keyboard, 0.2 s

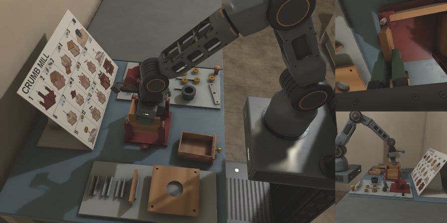R -61 661 523, -18 98 2, 11 0 99, 7. Base. Camera 782, 1 77 64, 100 -2 0

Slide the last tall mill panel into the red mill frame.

> f27 x7
